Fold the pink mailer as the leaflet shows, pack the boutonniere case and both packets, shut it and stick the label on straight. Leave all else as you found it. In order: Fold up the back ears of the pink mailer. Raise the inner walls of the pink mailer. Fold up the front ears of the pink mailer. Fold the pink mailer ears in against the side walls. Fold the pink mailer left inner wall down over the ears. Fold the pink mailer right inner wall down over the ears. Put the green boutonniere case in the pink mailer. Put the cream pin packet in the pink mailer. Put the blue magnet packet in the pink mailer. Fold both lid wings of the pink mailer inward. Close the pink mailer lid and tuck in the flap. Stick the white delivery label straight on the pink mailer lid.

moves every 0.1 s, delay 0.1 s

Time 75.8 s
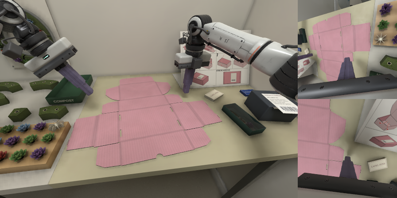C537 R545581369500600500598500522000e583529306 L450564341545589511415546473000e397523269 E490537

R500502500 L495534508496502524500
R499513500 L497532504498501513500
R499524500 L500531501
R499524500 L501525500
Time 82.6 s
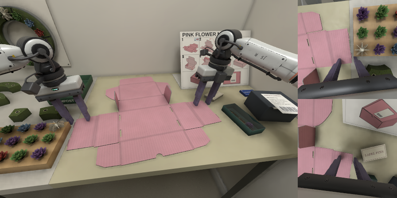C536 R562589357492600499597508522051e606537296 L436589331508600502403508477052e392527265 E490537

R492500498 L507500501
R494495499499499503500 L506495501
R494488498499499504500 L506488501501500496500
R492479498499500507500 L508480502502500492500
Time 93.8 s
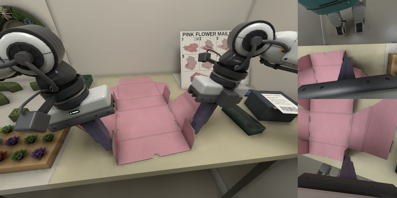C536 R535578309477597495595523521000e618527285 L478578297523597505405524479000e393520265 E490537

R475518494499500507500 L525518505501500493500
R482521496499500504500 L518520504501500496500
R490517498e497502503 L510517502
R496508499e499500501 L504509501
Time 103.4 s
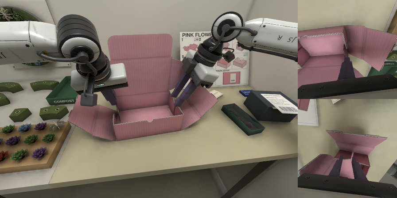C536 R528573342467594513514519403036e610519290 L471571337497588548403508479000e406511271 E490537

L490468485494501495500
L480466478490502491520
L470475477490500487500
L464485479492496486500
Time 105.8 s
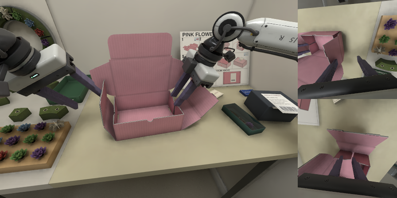C536 R527572342467593515514520403036e611519290 L454560327527586544411539477080e381519250 E490537

L515512513509497496500
L512513511507497494500
L512514510507497495482
L516515510508496497500
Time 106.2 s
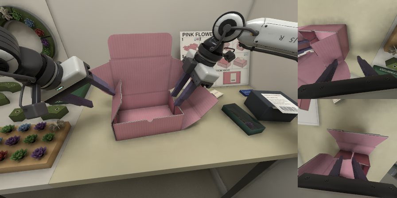C536 R527572342467593515514520403036e611519290 L463565334527575560413546482080e382522253 E490537

L521515510509495500480
L524511510509495506500
L521511509507495512493
L514510508504497516500
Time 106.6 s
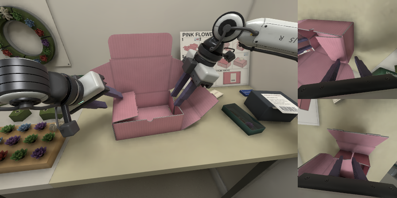C536 R527572342467593515514520403036e611519290 L471569338523566571414548483060e387524260 E490537

L504511506501498518496e532485523
L499511505501498516500
L499511504501498512500
L498510504501499511500
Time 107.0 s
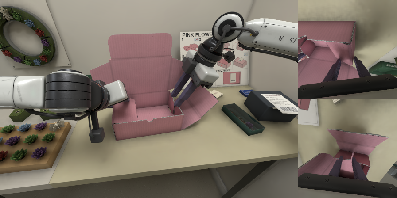C536 R527573342467593514514520403037e611519290 L475573340505565576406528482053e400519270 E490537

L498510505502499511493
L496513506504499513500
L497517506504499514490
L495517507504499513492
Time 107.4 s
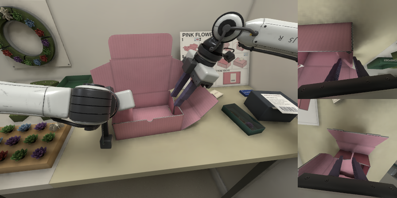C536 R527573342467593514514520403037e611519290 L474576341493561579403513481046e407518275 E490537

L495515506503500509490
L490509503501500505485
L486504500
L490501500
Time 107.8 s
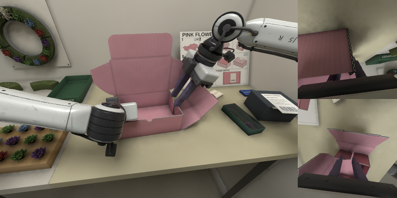C536 R527573342467593514514520403037e611519290 L472581342484556582402500481038e412520278 E490537

hold
hold
L499501501500499500477
hold
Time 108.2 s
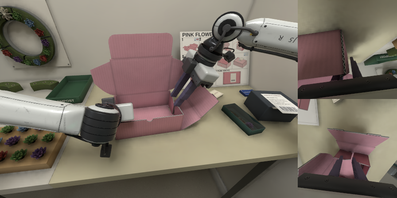C536 R527573342467593514514520403037e611519290 L470581342484556581402500481023e410519277 E490537

hold
hold
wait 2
L498502504500500500508
L498505506
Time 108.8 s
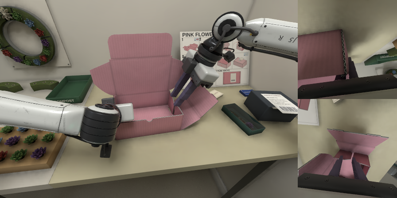C536 R527573342466593514514520403037e611519290 L470582342485556582402500481009e410520277 E490537

L498510505
L498515503
L498520502
L498524502499500501500
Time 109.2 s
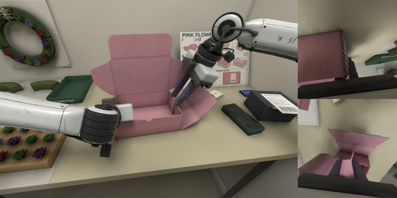C536 R527573343467593514514520403037e611520290 L470583343486556582402501482010e409521277 E490537

L498522503
L497519504
hold
hold
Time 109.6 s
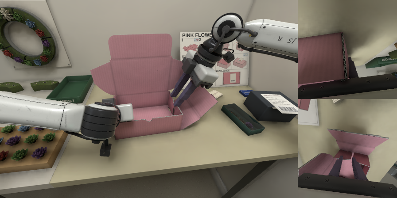C536 R527573343467593515514520403037e611520291 L470585343486560579402501482010e409521277 E490537

L497520505
L497522505
L497523505
hold
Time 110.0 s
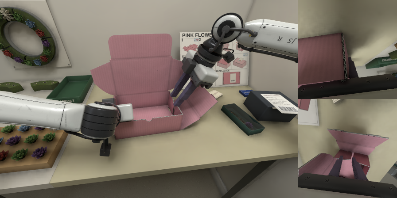C536 R527573343467593515514520403037e610520291 L470585343486560579402501482010e409521277 E490537

hold
hold
L497511506
L497501506507499502512
L497494506
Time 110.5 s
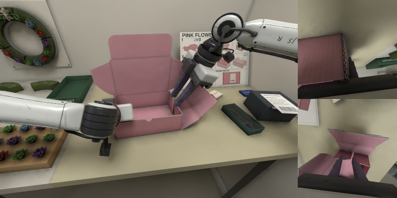C536 R527573343466593515514520403037e611520291 L470585343487561578402501482010e409521277 E490537

L498489506
L499492504505500502500
hold
hold
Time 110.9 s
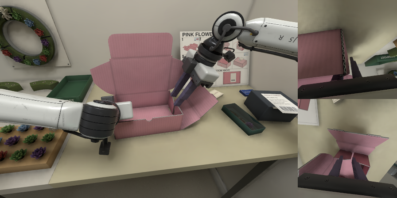C536 R527572342467593514514520403037e611519290 L469582343485557581402500482022e409519276 E490537

hold
hold
hold
L500501503500501500500
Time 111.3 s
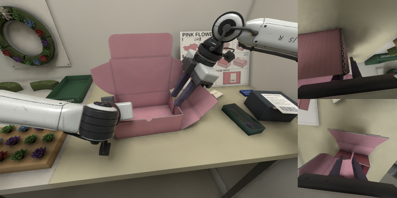C536 R527573342467593514514520403037e611519290 L469581343485556582402500482022e409519276 E490537

L500501504500501500478
L499501504
hold
hold
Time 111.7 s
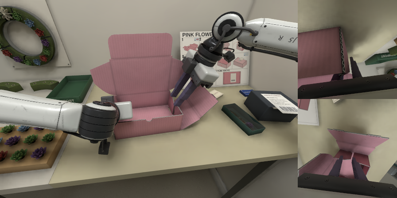C536 R527573342467593514514520403037e611519290 L469581344486556582401500483022e409520276 E490537

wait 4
L499503501500500500508
L499506501
L499511501
L499516501
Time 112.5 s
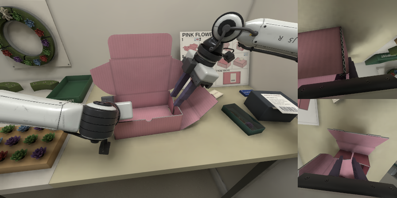C536 R527573342466593514514520403037e611519290 L469581344486556582401500483009e409520276 E490537

L499522501
L499523501
L499523502
hold
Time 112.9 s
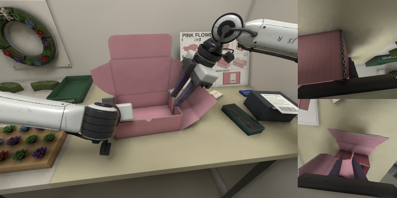C536 R527573343466593514514520403037e611520291 L469584344486558580402501483010e409521277 E490537

hold
L499518503
hold
L499520503
L499523504
hold
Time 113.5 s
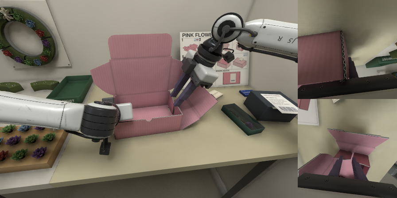C536 R527573343466593515514520403037e611520291 L469584344487559579402501483010e409521277 E490537

hold
L499522504
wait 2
R502513501 L499523504
R502511501 L499524504
L499526504
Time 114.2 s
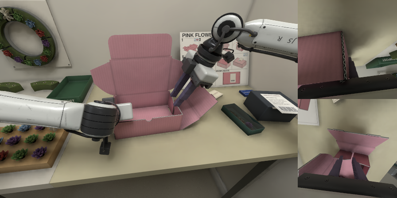C536 R527573343466593515514520403037e610520291 L470585344487560579402501483010e408521277 E490537

L499527504
hold
L498527504
hold
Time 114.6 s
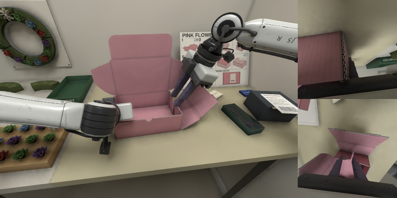C536 R527573343467593514514520403037e610520291 L470585344487560579401501483010e408522277 E490537

hold
L497527504506500502490
hold
L496527503
L495527503
hold
R501511502 L495527502506499502500
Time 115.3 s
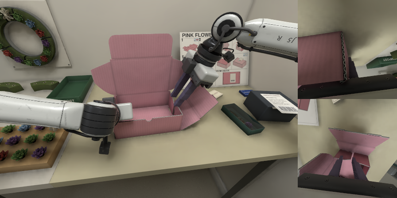C536 R527573343467593514514519403037e610519291 L470585344488560579401501484009e408522277 E490537

hold
hold
hold
L496517503506500502509
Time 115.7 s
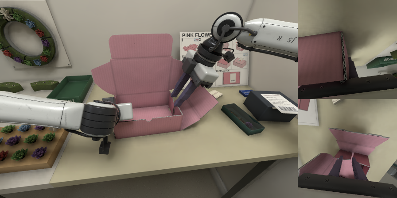C536 R527573342467593514514519403037e610519291 L470585344488560579401501484009e408522277 E490537

R501509501 L497508503
R502497499 L498499504
R504483497500497498482 L498492504
R511471494504487499500 L498493503505500501500
